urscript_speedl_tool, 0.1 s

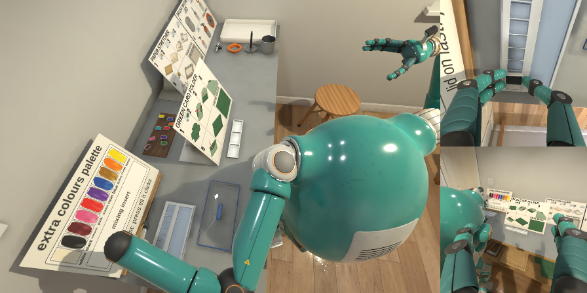R 501 458 610, -98 11 -16, -17 -12 98, 126, tips 0 -75 146, 12 74 147, -12 74 147. L -288 790 71, 0 100 2, 99 0 -15, 25, tips 0 22 145, 12 -20 146, -12 -20 146. Base. Camera 847, -6 84 54, 100 7 0

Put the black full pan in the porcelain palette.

speedl(in_tool([0.000, 0.000, 0.000, 0.00, 0.00, 0.00]), a=5) # right
rq_move(0) # right
set_thumb([0.000, 0.000, 0.000]) # right
set_index([0.000, 0.000, 0.000]) # right
set_middle([0.000, 0.000, 0.000]) # right
speedl(in_tool([-0.015, 0.009, 0.024, 0.01, -0.01, 0.06]), a=5) # left
rq_move(234) # left
set_thumb([0.000, 0.000, 0.000]) # left
set_index([0.000, 0.000, 0.000]) # left
set_middle([0.000, 0.000, 0.000]) # left
set_base([0.000, 0.000, 0.00])
